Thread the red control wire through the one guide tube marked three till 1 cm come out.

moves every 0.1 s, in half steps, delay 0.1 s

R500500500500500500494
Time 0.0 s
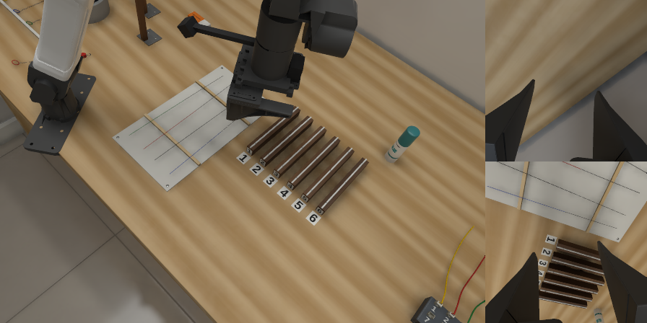C558 R509621353499600501516499599075 L505619489499600499516501599075

R501498497500496496500
R504496495501488490494
R499496491501476486500
R488500488500464484494
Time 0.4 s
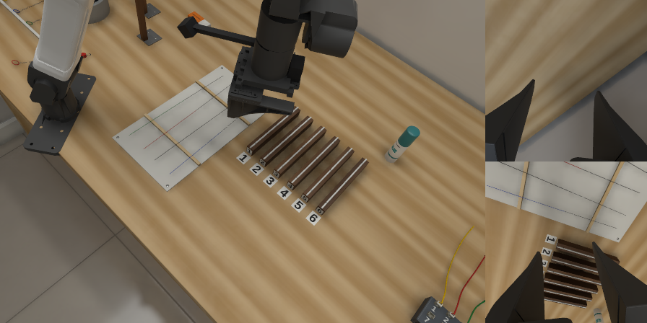C558 R509621353500600501515499599063 L505619489499600499516501599075

R474502487501454481500
R461502485500446479494
R453508486501442481500
R448514486501440481494
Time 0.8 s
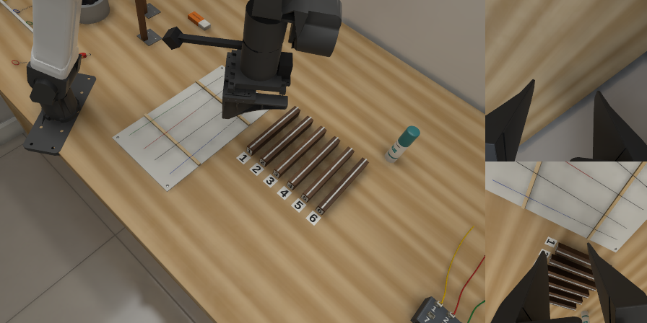C558 R505623352503600501499499600051 L505619489499600499516501599075

R446518487502440483500
R447522489502440483494
R450522490502440483500
R453524490502438483494
